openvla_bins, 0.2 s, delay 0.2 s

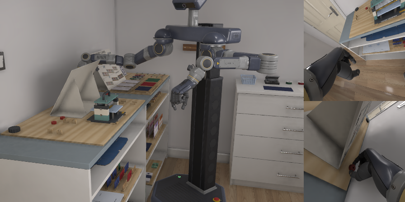R -518 -70 2108, -26 91 32, -22 26 -94, 10, tips 15 28 124, 15 64 125, 6 43 69, -10 40 61, -21 39 55. L 129 29 1469, -1 96 27, 96 -7 28, 12, tips 15 -28 124, 15 -66 126, 6 -44 74, -10 -40 66, -22 -39 59. Base. Camera 569, 1 -96 -27

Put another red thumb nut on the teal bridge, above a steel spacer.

132 95 117 130 130 128 0 128 128 128 128 128 128 128 128 126 128 129 127 128 128 127 128 128 128 128 128 128 33 128 128 128 128 128 128 128 128 128 128 128 128 128 128 128 128 128 128
